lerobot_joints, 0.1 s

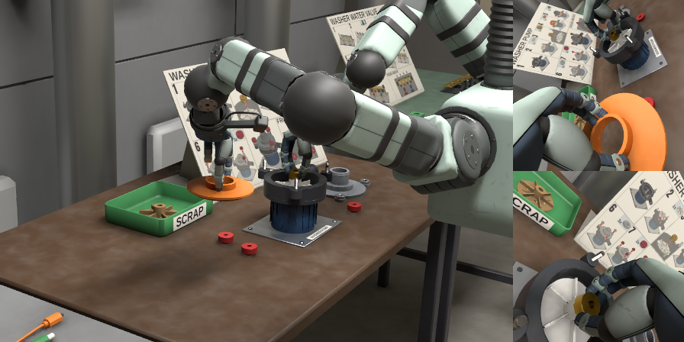R joints 143 -11 60 114 64 -10 48, 427 9 120, 1 0 -100, 93 -37 1, 20, tips 13 24 104, 21 56 105, 5 55 105, -9 36 47. L joints 158 66 36 113 51 -36 -96, 426 276 176, -1 0 -100, -47 88 0, 45, tips 12 -9 105, 20 -67 106, 5 -68 105, -9 -36 47. Torso joints 658. Base. Camera -331 1405 643, 49 -81 -32, -85 -53 3
{"right_j1.pos": 143.0, "right_j2.pos": -11.3, "right_j3.pos": 60.1, "right_j4.pos": 113.6, "right_j5.pos": 64.1, "right_j6.pos": -9.9, "right_j7.pos": 47.5, "right_grip.pos": 24, "right_thumb_x.pos": 13.1, "right_thumb_y.pos": 23.6, "right_thumb_z.pos": 104.0, "right_index_x.pos": 20.6, "right_index_y.pos": 56.4, "right_index_z.pos": 105.4, "right_middle_x.pos": 5.1, "right_middle_y.pos": 55.3, "right_middle_z.pos": 104.8, "right_ring_x.pos": -8.7, "right_ring_y.pos": 36.0, "right_ring_z.pos": 46.9, "left_j1.pos": 157.5, "left_j2.pos": 66.4, "left_j3.pos": 36.0, "left_j4.pos": 112.7, "left_j5.pos": 51.2, "left_j6.pos": -36.3, "left_j7.pos": -96.5, "left_grip.pos": 56, "left_thumb_x.pos": 12.5, "left_thumb_y.pos": -9.3, "left_thumb_z.pos": 104.6, "left_index_x.pos": 20.3, "left_index_y.pos": -66.8, "left_index_z.pos": 105.8, "left_middle_x.pos": 5.3, "left_middle_y.pos": -67.6, "left_middle_z.pos": 104.8, "left_ring_x.pos": -9.1, "left_ring_y.pos": -36.0, "left_ring_z.pos": 46.7, "t1.pos": 658.3, "forward.pos": 0.0, "left.pos": 0.0, "turn_left.pos": 0.0}

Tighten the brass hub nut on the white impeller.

{"right_j1.pos": 143.0, "right_j2.pos": -12.7, "right_j3.pos": 60.1, "right_j4.pos": 112.0, "right_j5.pos": 65.6, "right_j6.pos": -12.2, "right_j7.pos": 50.3, "right_grip.pos": 23, "right_thumb_x.pos": 13.5, "right_thumb_y.pos": 24.0, "right_thumb_z.pos": 104.1, "right_index_x.pos": 20.6, "right_index_y.pos": 57.3, "right_index_z.pos": 105.4, "right_middle_x.pos": 5.1, "right_middle_y.pos": 56.2, "right_middle_z.pos": 104.7, "right_ring_x.pos": -8.6, "right_ring_y.pos": 35.6, "right_ring_z.pos": 47.7, "left_j1.pos": 157.4, "left_j2.pos": 66.2, "left_j3.pos": 36.2, "left_j4.pos": 112.8, "left_j5.pos": 51.0, "left_j6.pos": -36.2, "left_j7.pos": -96.1, "left_grip.pos": 38, "left_thumb_x.pos": 13.0, "left_thumb_y.pos": -25.3, "left_thumb_z.pos": 102.6, "left_index_x.pos": 19.5, "left_index_y.pos": -59.1, "left_index_z.pos": 104.9, "left_middle_x.pos": 5.2, "left_middle_y.pos": -59.8, "left_middle_z.pos": 103.0, "left_ring_x.pos": -8.6, "left_ring_y.pos": -35.5, "left_ring_z.pos": 47.1, "t1.pos": 658.4, "forward.pos": -0.1, "left.pos": 0.1, "turn_left.pos": 0.0}
